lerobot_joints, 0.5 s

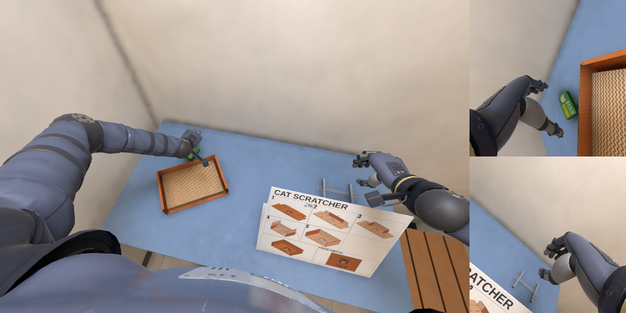R joints 36 82 -68 132 7 -41 76, 455 -280 344, 29 6 -96, 94 18 29, 31, tips 14 24 124, 21 69 125, 4 70 125, -13 70 122, -27 73 110. L joints 62 36 -118 68 4 -38 79, 599 323 100, 16 42 -89, -96 29 -3, 96, tips 15 9 124, 21 -102 126, 4 -103 125, -13 -103 122, -28 -102 104. Torso joints 931. Base. Head 12 57. Camera 118 15 849, 53 11 -84, 21 -98 0
{"right_j1.pos": 36.3, "right_j2.pos": 81.9, "right_j3.pos": -68.0, "right_j4.pos": 132.2, "right_j5.pos": 7.5, "right_j6.pos": -41.1, "right_j7.pos": 75.7, "right_grip.pos": 32, "right_thumb_x.pos": 14.5, "right_thumb_y.pos": 24.0, "right_thumb_z.pos": 124.4, "right_index_x.pos": 20.6, "right_index_y.pos": 69.3, "right_index_z.pos": 125.2, "right_middle_x.pos": 4.4, "right_middle_y.pos": 69.9, "right_middle_z.pos": 125.4, "right_ring_x.pos": -12.7, "right_ring_y.pos": 70.2, "right_ring_z.pos": 121.8, "right_little_x.pos": -27.3, "right_little_y.pos": 72.6, "right_little_z.pos": 109.6, "left_j1.pos": 62.0, "left_j2.pos": 36.1, "left_j3.pos": -118.2, "left_j4.pos": 68.4, "left_j5.pos": 4.4, "left_j6.pos": -38.0, "left_j7.pos": 79.2, "left_grip.pos": 100, "left_thumb_x.pos": 14.6, "left_thumb_y.pos": 9.1, "left_thumb_z.pos": 123.9, "left_index_x.pos": 21.2, "left_index_y.pos": -101.7, "left_index_z.pos": 125.6, "left_middle_x.pos": 3.9, "left_middle_y.pos": -102.8, "left_middle_z.pos": 125.3, "left_ring_x.pos": -12.6, "left_ring_y.pos": -103.3, "left_ring_z.pos": 121.8, "left_little_x.pos": -28.1, "left_little_y.pos": -102.1, "left_little_z.pos": 103.6, "t1.pos": 931.5, "forward.pos": 0.0, "left.pos": 0.0, "turn_left.pos": 0.0, "pan.pos": 12.0, "tilt.pos": 57.3}

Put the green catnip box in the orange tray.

{"right_j1.pos": 36.3, "right_j2.pos": 82.0, "right_j3.pos": -68.0, "right_j4.pos": 132.3, "right_j5.pos": 7.4, "right_j6.pos": -41.1, "right_j7.pos": 75.8, "right_grip.pos": 32, "right_thumb_x.pos": 14.5, "right_thumb_y.pos": 24.0, "right_thumb_z.pos": 124.4, "right_index_x.pos": 20.5, "right_index_y.pos": 69.4, "right_index_z.pos": 125.2, "right_middle_x.pos": 4.5, "right_middle_y.pos": 69.3, "right_middle_z.pos": 125.5, "right_ring_x.pos": -12.6, "right_ring_y.pos": 70.0, "right_ring_z.pos": 122.0, "right_little_x.pos": -27.2, "right_little_y.pos": 72.8, "right_little_z.pos": 109.6, "left_j1.pos": 52.6, "left_j2.pos": 27.3, "left_j3.pos": -113.5, "left_j4.pos": 43.5, "left_j5.pos": -3.6, "left_j6.pos": -23.6, "left_j7.pos": 83.6, "left_grip.pos": 100, "left_thumb_x.pos": 14.7, "left_thumb_y.pos": 9.2, "left_thumb_z.pos": 123.9, "left_index_x.pos": 21.2, "left_index_y.pos": -102.9, "left_index_z.pos": 125.5, "left_middle_x.pos": 3.8, "left_middle_y.pos": -103.0, "left_middle_z.pos": 125.2, "left_ring_x.pos": -12.7, "left_ring_y.pos": -103.6, "left_ring_z.pos": 121.7, "left_little_x.pos": -28.1, "left_little_y.pos": -101.9, "left_little_z.pos": 103.4, "t1.pos": 931.5, "forward.pos": 0.0, "left.pos": 0.0, "turn_left.pos": 0.0, "pan.pos": 12.0, "tilt.pos": 57.3}
